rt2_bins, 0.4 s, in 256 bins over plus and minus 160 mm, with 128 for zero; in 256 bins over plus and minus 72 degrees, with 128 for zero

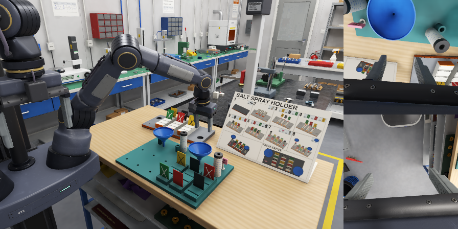R 376 -30 381, 0 0 -100, 0 100 0, 110. L 398 597 166, 0 17 -98, -100 -4 0, 55. Base. Camera 869 -176 601, -60 70 -39, 76 65 0

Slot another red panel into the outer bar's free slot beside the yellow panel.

0 128 128 128 128 128 128 0 183 65 122 134 128 127 128 128 128 128
